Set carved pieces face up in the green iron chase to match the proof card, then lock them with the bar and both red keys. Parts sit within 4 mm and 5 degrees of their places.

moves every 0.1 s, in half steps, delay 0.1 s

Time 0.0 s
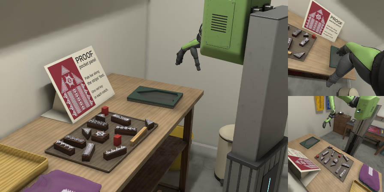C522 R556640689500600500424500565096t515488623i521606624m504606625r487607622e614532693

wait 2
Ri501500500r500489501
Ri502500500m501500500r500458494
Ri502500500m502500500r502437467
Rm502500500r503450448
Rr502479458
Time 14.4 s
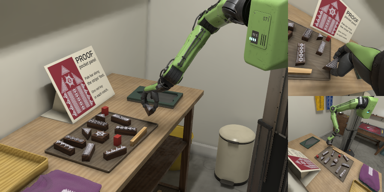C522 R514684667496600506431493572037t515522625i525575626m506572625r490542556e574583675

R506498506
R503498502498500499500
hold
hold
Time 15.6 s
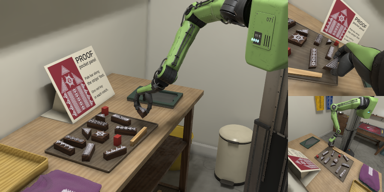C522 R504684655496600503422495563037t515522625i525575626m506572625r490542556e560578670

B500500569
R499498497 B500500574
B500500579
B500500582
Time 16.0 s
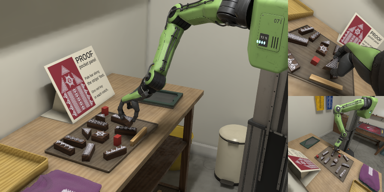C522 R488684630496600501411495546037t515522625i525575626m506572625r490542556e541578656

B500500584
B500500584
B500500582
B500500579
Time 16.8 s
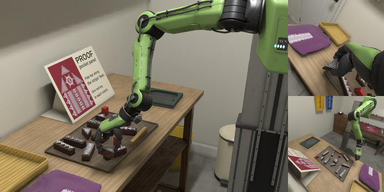C522 R474684564495600500400495502037t515522625i525575626m506572625r490542556e509578611

B500500545
B500500536
R501500503 B500500526
B500500515
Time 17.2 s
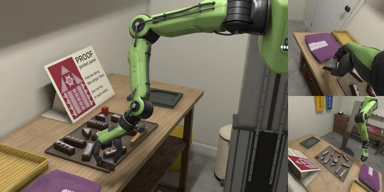C522 R475684546495600499401495489037t515522625i525575626m506572625r490542556e504578595

R500498504 B499500505
R499498502 B494500500
B485500499
B475500499
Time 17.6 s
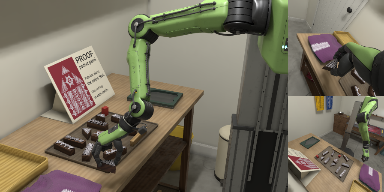C522 R475684545496600499401496488037t515522625i525575626m506572625r490542556e503578593

B466500499
B457500499
B450500500
B444500500
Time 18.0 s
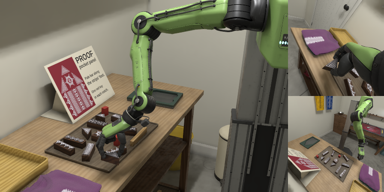C522 R478684561496600499401495488037t515522625i525575626m506572625r490542556e506578606

B438500500
B433500500
B430500500
B428500499
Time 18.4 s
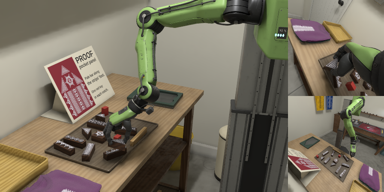C522 R482684586496600499401495488037t515522625i525575626m506572625r490542556e510578631

B427500499
B428500500
B429500500
B432500500
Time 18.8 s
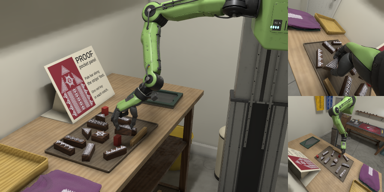C522 R487684617495600499401495488037t515522625i525575626m506572625r490542556e515578661

B436500500
B442500500
B448500500
B455500500
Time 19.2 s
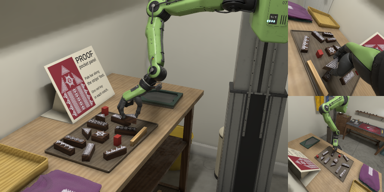C522 R492684643495600499401495488037t515522625i525575626m506572625r490542556e519578687

B464500500
B472500500
B482500500
B491500499
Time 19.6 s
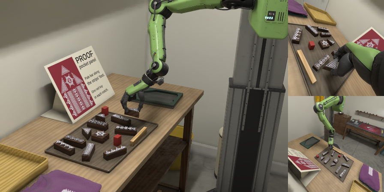C522 R494684657495600499401495488037t515522625i525575626m506572625r490542556e522578703

B498500495
B500500486
B500500473
R501500506 B500500459
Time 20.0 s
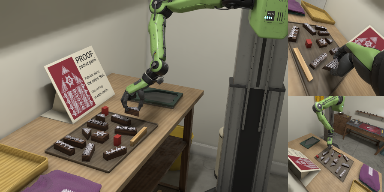C522 R494684661495600499401495490037t515522625i525575626m506572625r490542556e523578707

B500500448
B500500438
B500500431
R500498500 B500500424
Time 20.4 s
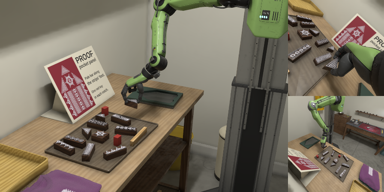C522 R493684685496600500400496506037t515522625i525575626m506572625r490542556e528578724

R501498503500502500500 B500500422
B500500421
B500500422
B500500426
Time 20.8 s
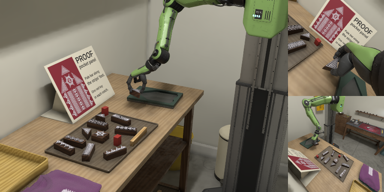C522 R498684719496600501405496529037t515522625i525575626m506572625r490542556e541577748

R499500497 B500500432
B500500440
B500500451
R499498497 B500500462
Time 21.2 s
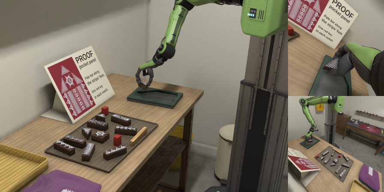C522 R508684745496600502412495547037t515522625i525575626m506572625r490542556e557578766

B500500475
B500500488
R498500496500498500500
hold
